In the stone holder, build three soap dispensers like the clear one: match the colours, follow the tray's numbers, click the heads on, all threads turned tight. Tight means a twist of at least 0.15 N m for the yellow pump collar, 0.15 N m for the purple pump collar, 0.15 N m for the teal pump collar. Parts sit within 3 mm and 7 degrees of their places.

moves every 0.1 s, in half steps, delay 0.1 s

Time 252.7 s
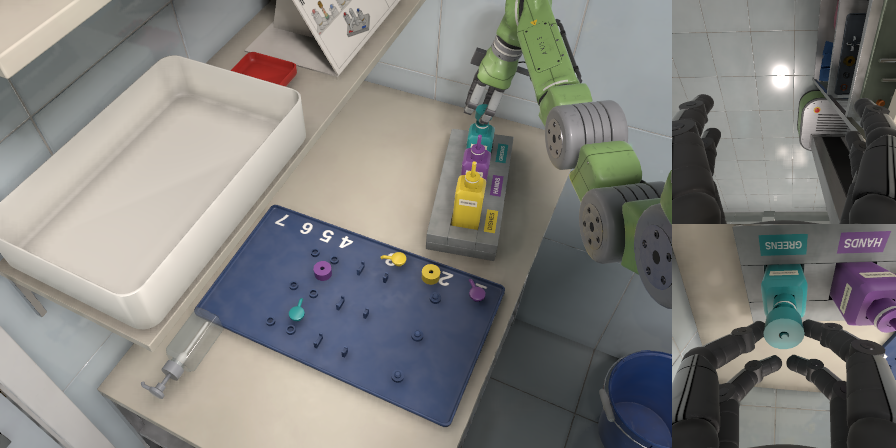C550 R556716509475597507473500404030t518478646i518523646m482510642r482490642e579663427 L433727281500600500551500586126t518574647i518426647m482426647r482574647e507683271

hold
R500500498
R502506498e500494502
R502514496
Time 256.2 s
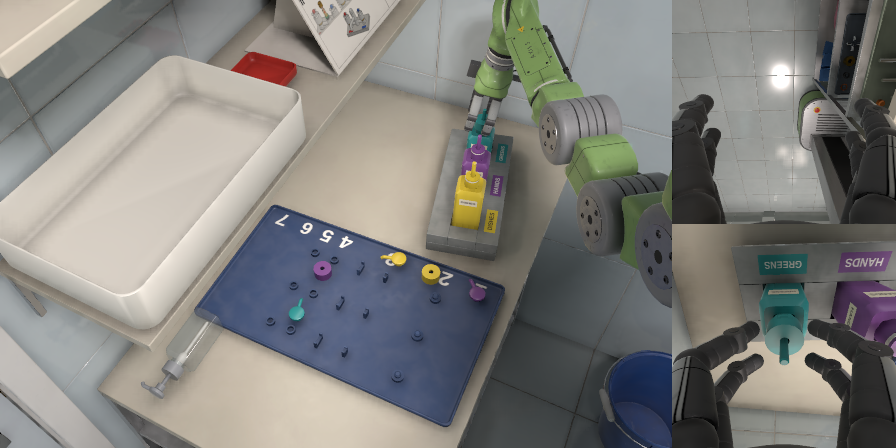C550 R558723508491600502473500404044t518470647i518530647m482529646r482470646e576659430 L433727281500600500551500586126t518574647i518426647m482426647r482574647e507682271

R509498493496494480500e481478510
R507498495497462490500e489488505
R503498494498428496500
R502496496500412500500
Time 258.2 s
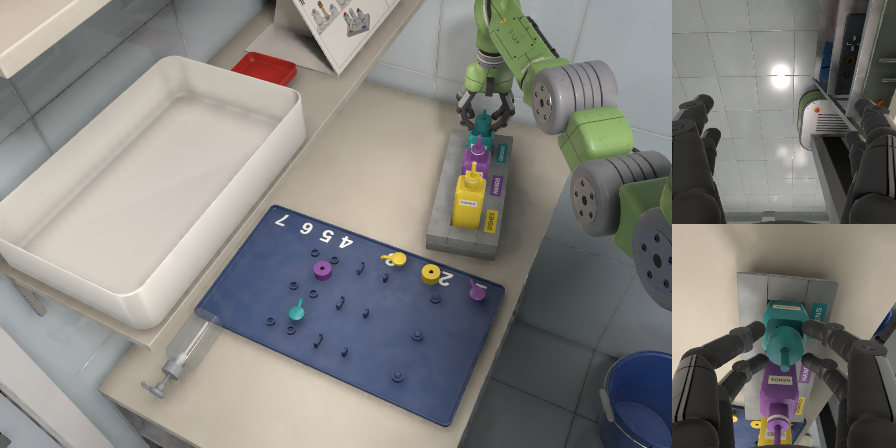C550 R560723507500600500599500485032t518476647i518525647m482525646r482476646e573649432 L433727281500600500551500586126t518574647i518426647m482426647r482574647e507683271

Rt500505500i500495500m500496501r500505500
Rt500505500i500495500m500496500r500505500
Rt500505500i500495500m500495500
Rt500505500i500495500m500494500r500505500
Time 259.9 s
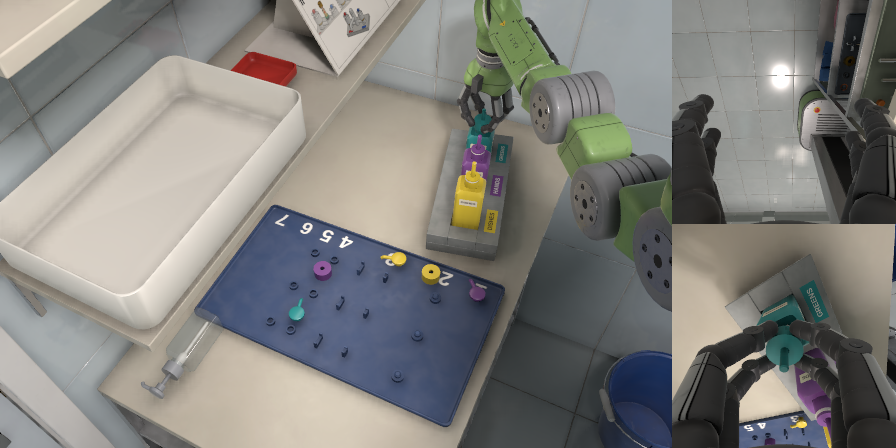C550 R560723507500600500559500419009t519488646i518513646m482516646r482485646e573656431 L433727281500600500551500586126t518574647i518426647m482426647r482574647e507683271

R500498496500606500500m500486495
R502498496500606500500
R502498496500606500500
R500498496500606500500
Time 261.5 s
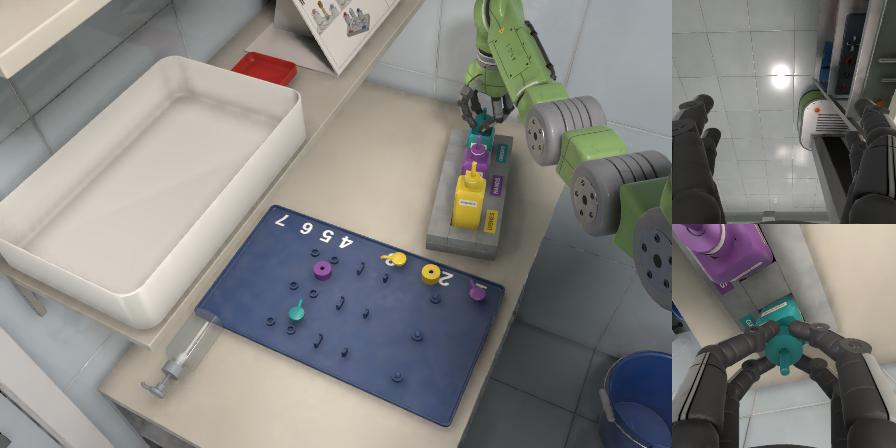C550 R560724507500600500432500573007t519489645i518512645m482516646r482485646e573665431 L433727281500600500551500586126t518574647i518426647m482426647r482574647e507683271

R502498496500604500500
R500498496500598500500m500487495
R500498496500562500500t499502499i500494498m500491497r500508497
R500496496500524500500t499494500i500504500m500500499r500499499
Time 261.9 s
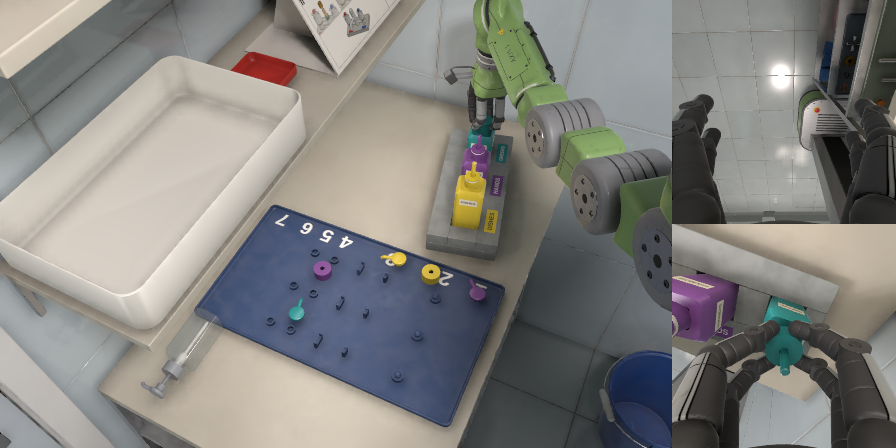C550 R560724507500600500507500600007t519489645i518512645m482516646r482485646e573665431 L433727281500600500550500586126t518574647i518426647m482426647r482574647e507683271

Rt499489501i500510501m500506500r500493500
Rt500489501i500511501m500508500r500493500
R502498496t500491501i500510501r500493500
Rt500497500i500504500m500503500r500497500
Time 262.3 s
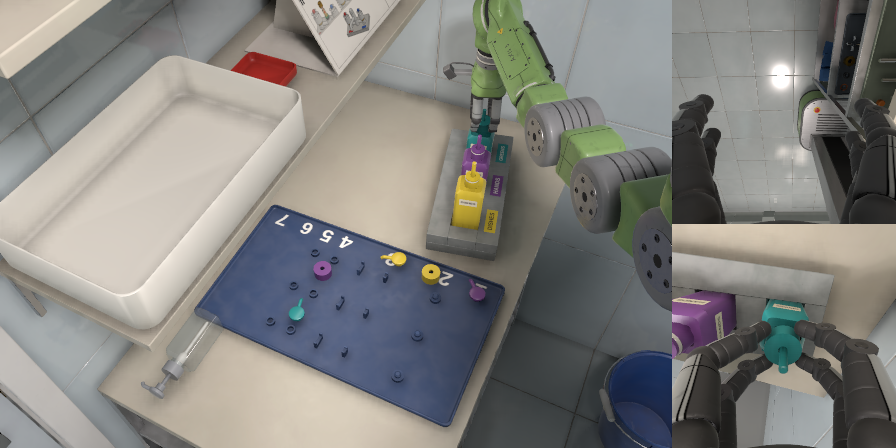C550 R560724507500600499512500599024t518479646i518520646m482520646r482479646e573665431 L433727281500600500551500586126t518574647i518426647m482426647r482574647e507683271

Ri500501500
R500498496502492500500t500501500
R500498496502456500500
R500496496500416500500
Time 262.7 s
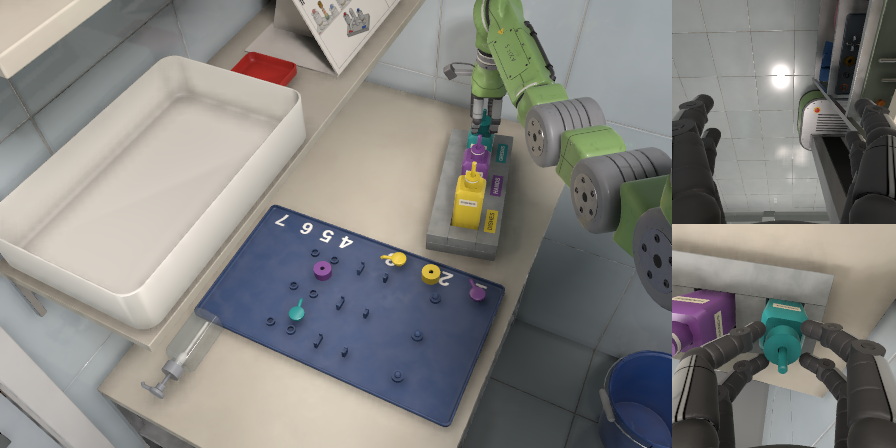C550 R560724507500600500509500600031t518476646i518524646m482523646r482476646e573665431 L433727281500600500551500586126t518574647i518426647m482426647r482574647e507683271

R500494498500396500500
R500498496500392500500
R502498496500392500500
R503498494500394500500
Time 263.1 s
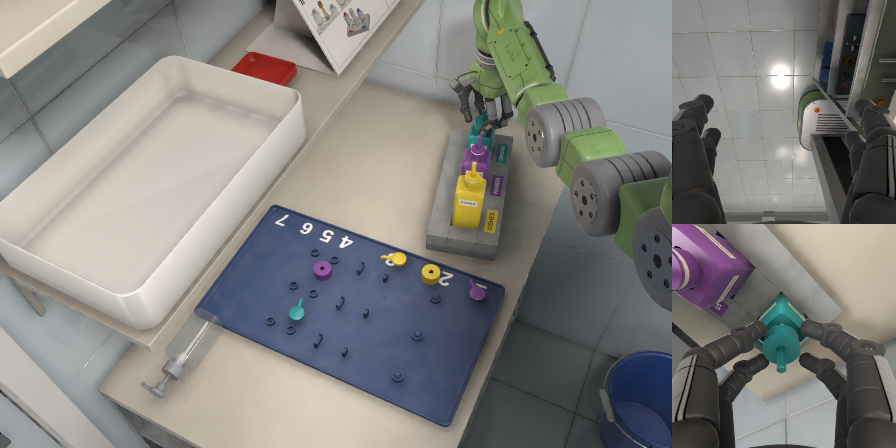C550 R560724507500600500443500582031t519477646i518523646m482523646r482476646e573665431 L433727281500600500551500586126t518574647i518426647m482426647r482574647e507683271

R500496496500394500500
R500498496500392500500
R500496496500392500500
R502498496500392500500
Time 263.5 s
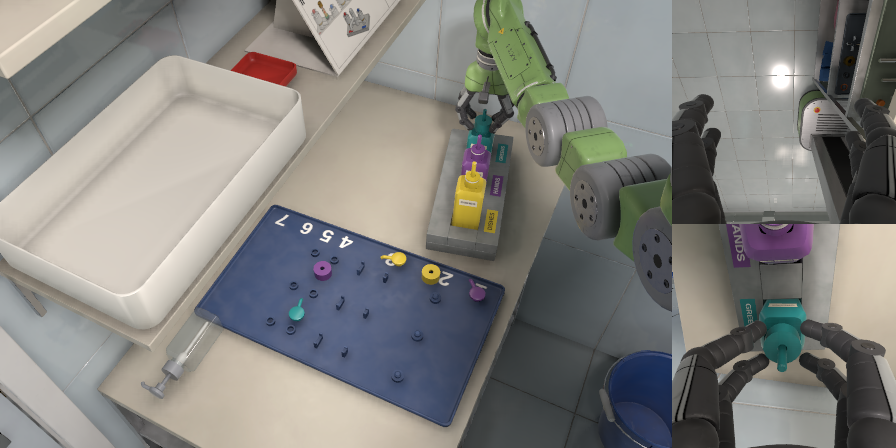C550 R560724507500600500402500518031t519477646i518523646m482523646r482476646e573664431 L433727281500600500551500586126t518574647i518426647m482426647r482574647e507683271

R500498496500394500500
R500496496500394500500
R500496496500392500500
R500496496500392500500
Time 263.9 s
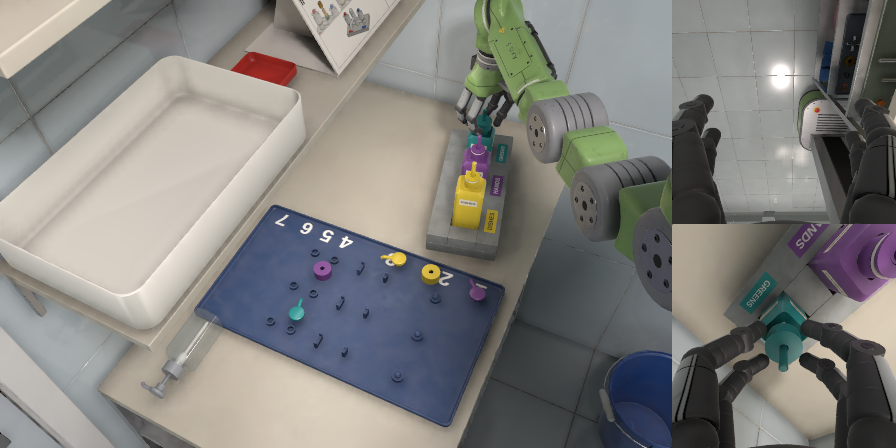C550 R560724507500600500418500442031t519477646i518523646m482523646r482476646e573662431 L433727281500600500551500586126t518574647i518426647m482426647r482574647e507683271

R500498496500392500500
R502496496502392500500
R502496496502394500500
R500498496500394500500
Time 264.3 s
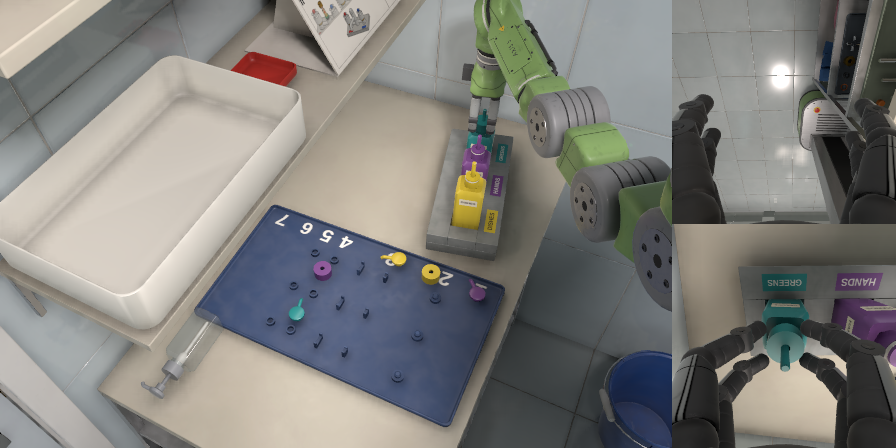C550 R560724507500600500485500401031t519477646i518523646m482523646r482476646e573660431 L433727281500600500551500586126t518574647i518426647m482426647r482574647e507683271

R500498496500392500500
R500498496500392500500
R502498496500392500500
R500496496500400500500
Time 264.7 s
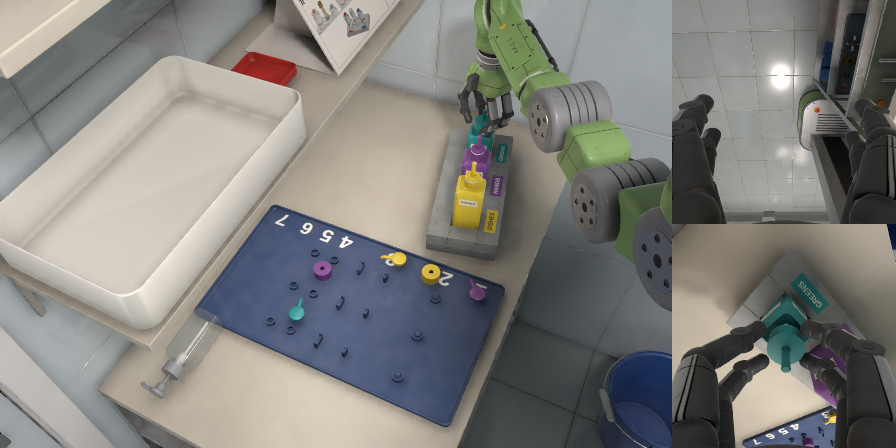C550 R560724507500600500560500420031t519477646i518523646m482523646r482476646e573656431 L433727281500600500551500586126t518574647i518426647m482426647r482574647e507683271

R500496496502438500500
R500496496502478500500
hold
R502498496500500500500t500502500i500498500m500498500r500502500
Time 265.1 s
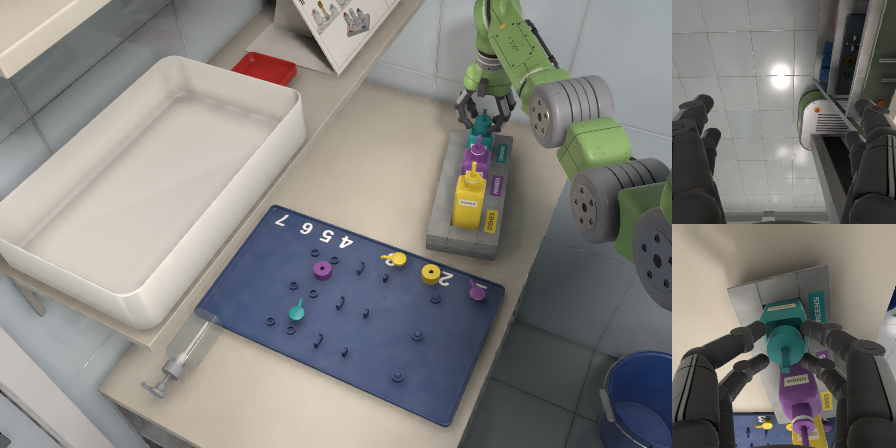C550 R560724507500600500590500457031t519477646i518523646m482523646r482476646e573654431 L433727281500600500551500586126t518574647i518426647m482426647r482574647e507683271

Rt500505500i500496500m500496500r500504500
Ri500496500m500496500
R500496496t500505500i500496500m500496500r500504500
Rt500505500i500496500m500496500r500504500
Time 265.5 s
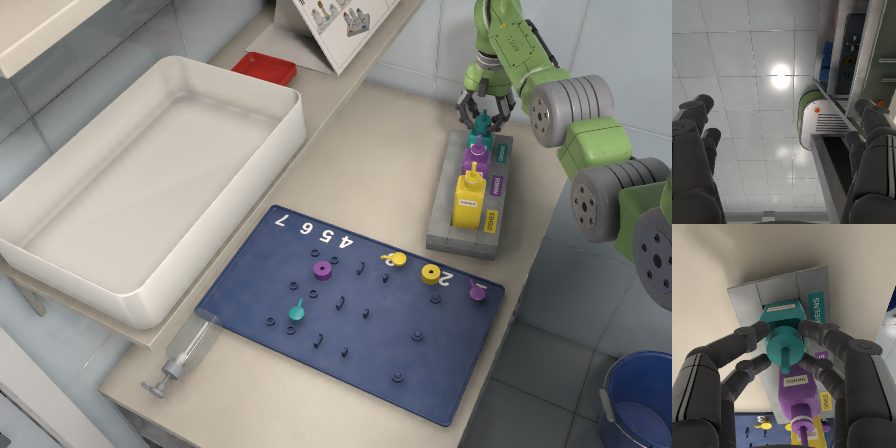C550 R560724507500600500590500457023t519481646i518520646m482520646r482480646e573654431 L433727281500600500551500586126t518574647i518426647m482426647r482574647e507683271

Rt500505500i500496500m500496500r500504500
Rt500505500i500496500m500495500r500504500
Rt500505500i500496500m500501500r500504500
Rt500501500i500499500m500499500r500500501
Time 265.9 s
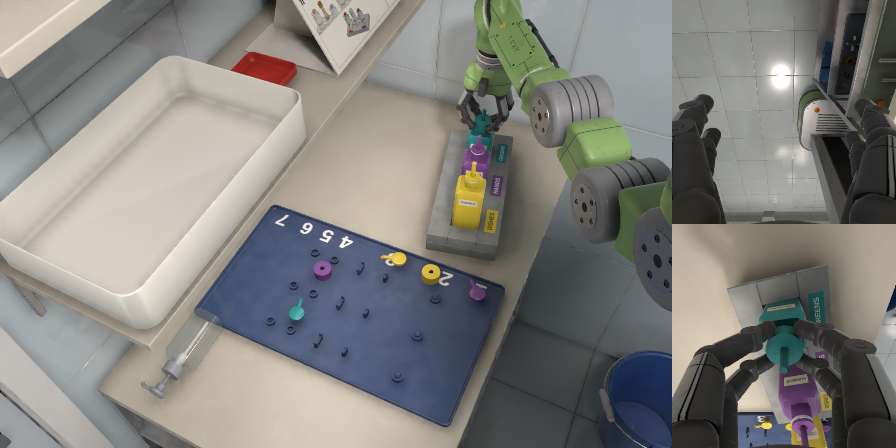C550 R560724507500600500590500456015t519486647i518517647m482517647r482483646e573654431 L433727281500600500551500586126t518574647i518426647m482426647r482574647e507683271

Rt500503498i500494498m500493497r500505498
Rt500506497i500489496m500486495r500509496
Ri500490496m500489496
Rr500508497
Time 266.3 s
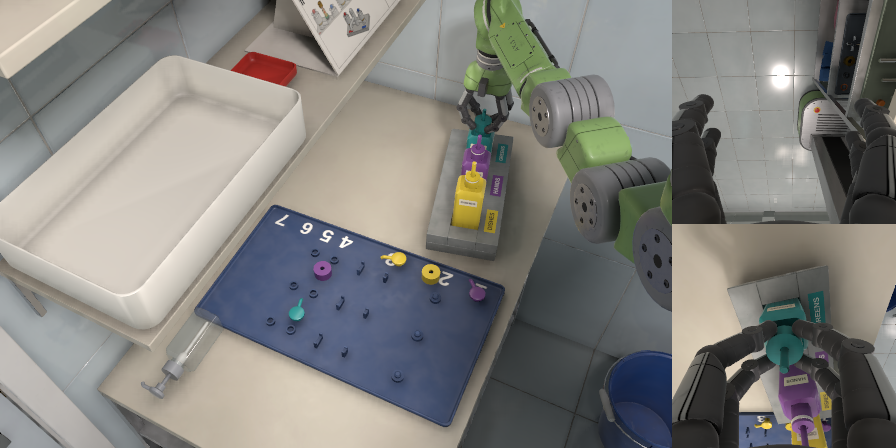C550 R560724507500600500590500456011t519487646i518515646m482516646r482485646e573654431 L433727281500600500551500586126t518574647i518426647m482426647r482574647e507683271

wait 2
R502496496500544500500r500509497
R502498496500588500500m500490497
R500498496500606500500t500507497i500491496r500510496
R500498496500608500500t500508497i500489496m500488496r500511496
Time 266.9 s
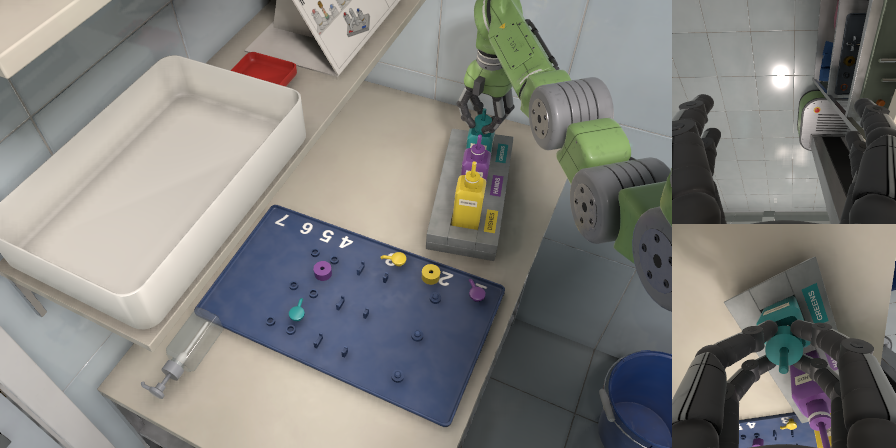C550 R560724507500600500572500431011t519487646i518514646m482515646r482485646e573656431 L433727281500600500551500586126t518574647i518426647m482426647r482574647e507683271

R500498496500608500500r500512496
R500496496500608500500
R500496496502608500500
R500498496502608500500
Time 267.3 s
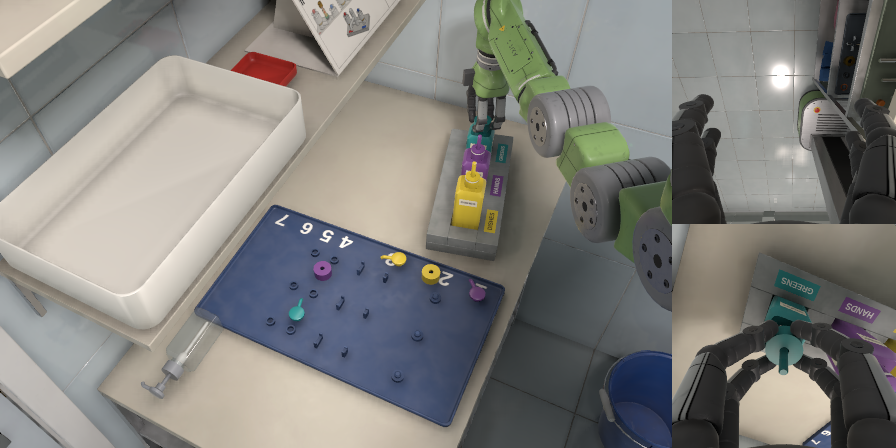C550 R560724507500600499501499400010t519488646i518514646m482515646r482485646e573660431 L433727281500600500551500586126t518574647i518426647m482426647r482574647e507683271

R500498496500606500500
R500498496500606500500
R500498496500608500500
R500498496500608500500
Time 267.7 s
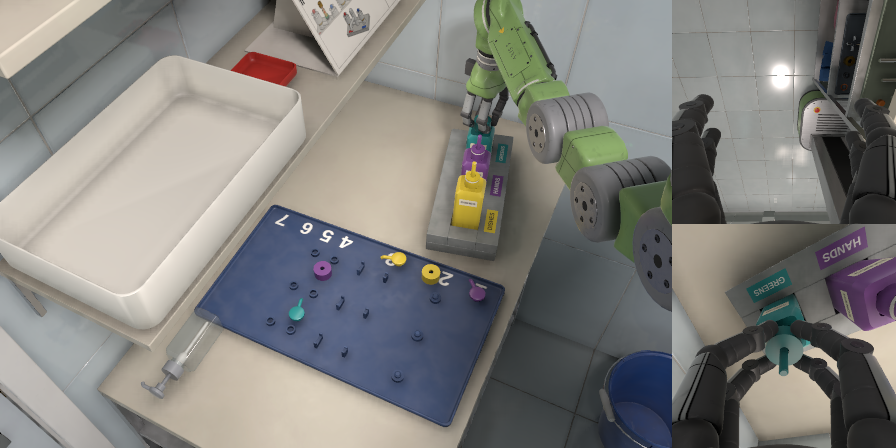C550 R560724507500600500429500429010t519488646i518514646m482515646r482485646e573663431 L433727281500600500551500586126t518574647i518426647m482426647r482574647e507683271

R500498496500608500500
R500498496500606500500
R502498496500608500500
R502498498502608500500
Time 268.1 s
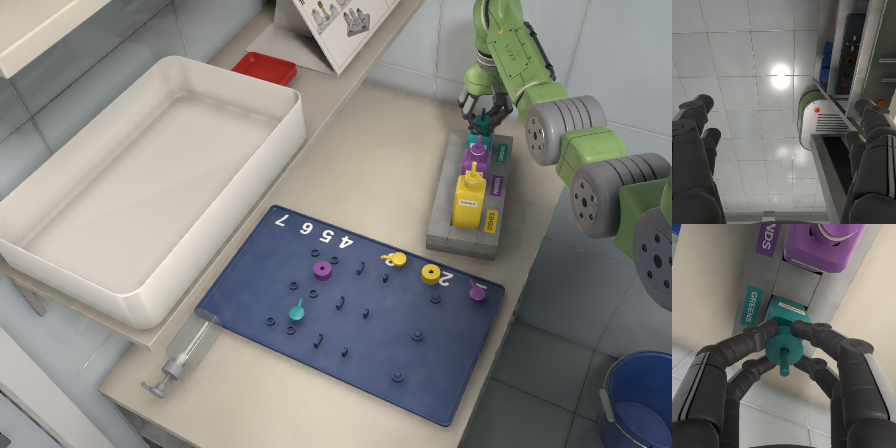C550 R560724507500600500400500501010t519488646i518514646m482515646r482485646e573664431 L433727281500600500551500586126t518574647i518426647m482426647r482574647e507683271

R500498496502608500500
R500498496500608502500
R500498496500608502500
R502498496500608500500
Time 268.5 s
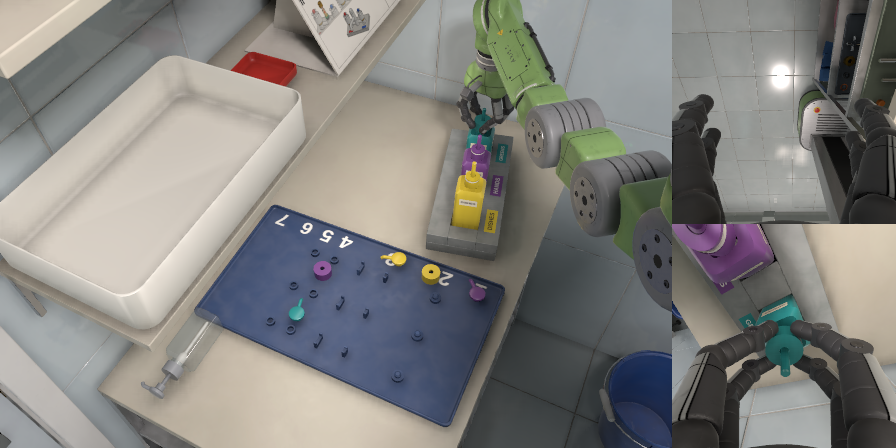C550 R560724507500600500431500572010t519488646i518514646m482515646r482485646e573665431 L433727281500600500551500586126t518574647i518426647m482426647r482574647e507683271

R500498496500606500500
R500496498502600500500t499506498i500492497m500491497r500509497
R500498496502564500500t500502499i500497499m500497499r500503499
R500498496500524500500t500499500i500501500m500501500r500499500
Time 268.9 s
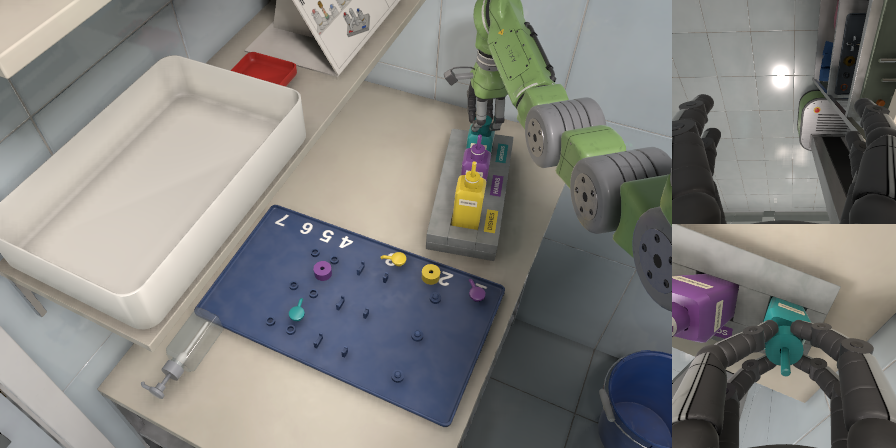C550 R560724507500600500501500600010t519488646i518514646m482515646r482485646e573665431 L433727281500600500551500586126t518574647i518426647m482426647r482574647e507683271

Rt500499500i500501500m500501500r500499500
Rt500498500i500502500m500502500r500498500
Rt500498500i500502500m500502500r500498500
Rt500493500i500506500m500506500r500494500
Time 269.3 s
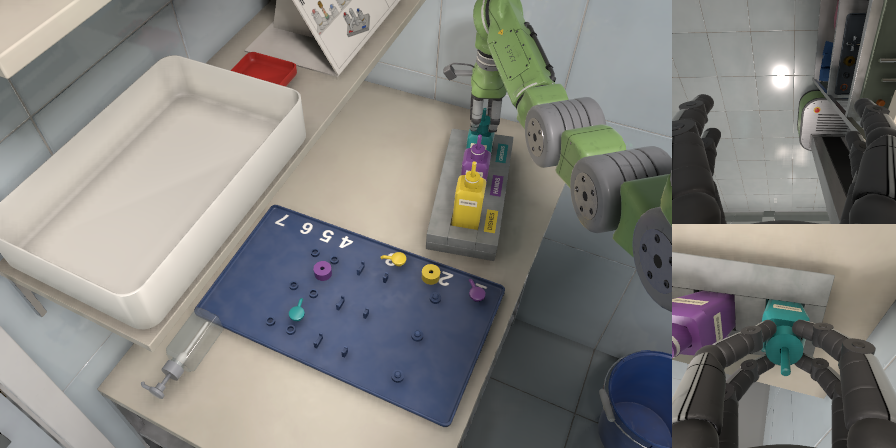C550 R560724507500600500512500599014t519486646i518516646m482517647r482483646e573665431 L433727281500600500551500586126t518574647i518426647m482426647r482574647e507683271

Rt500491500i500507500m500506500r500492500
Ri500505500m500504500r500492500
Rt500497500r500497500
R502496496500492500500r500501500
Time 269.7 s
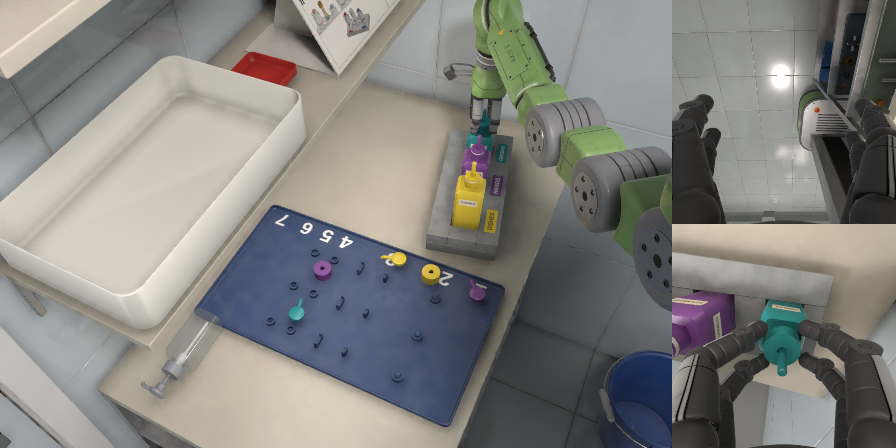C550 R560724507500600500511500599029t519477646i518522646m482523647r482476646e573665431 L433727281500600500551500586126t518574647i518426647m482426647r482574647e507683271

R502496496500458500500
R500498496500420500500
R501498494500400500500
R500498496500396500500
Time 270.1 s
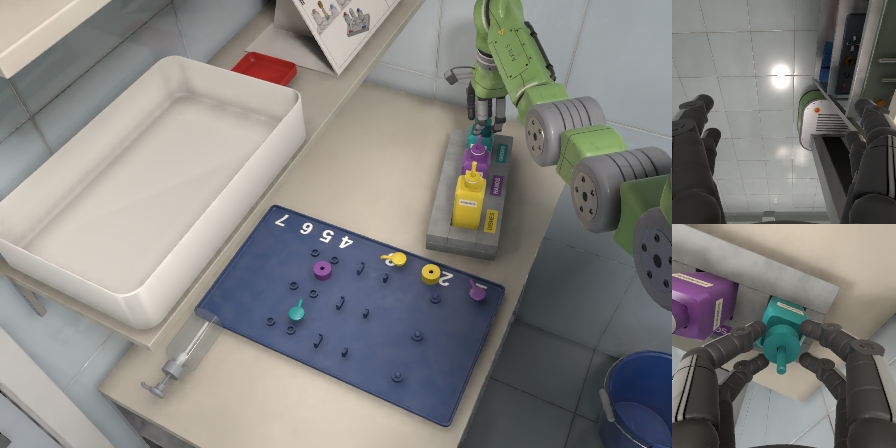C550 R560724507500600500472501596030t519476646i518523646m482523647r482477646e573665431 L433727281500600500551500586126t518574647i518426647m482426647r482574647e507683271

R500496496500396500500
R500496496500396500500
R502496496500398500500
R502498496500398500500
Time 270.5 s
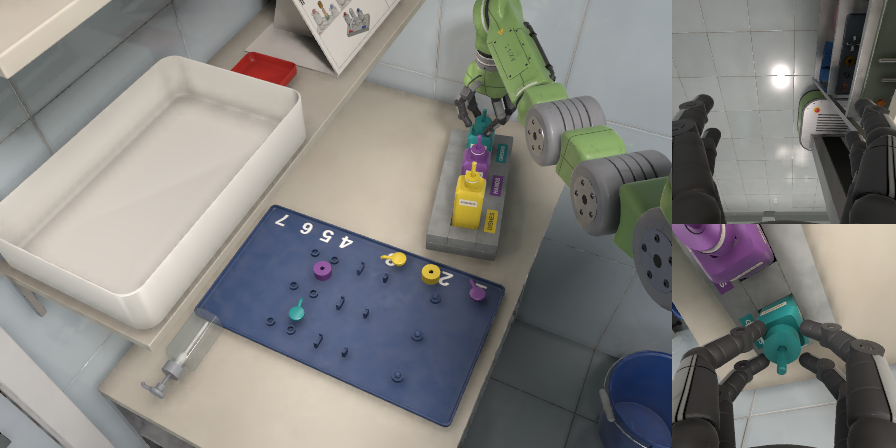C550 R560724507500600500418500557030t519476646i518523646m482523647r482477646e573664431 L433727281500600500551500586126t518574647i518426647m482426647r482574647e507683271

R502498496500396502500
R501498494500396502500
R500496496502398500500
R500498496502396500500
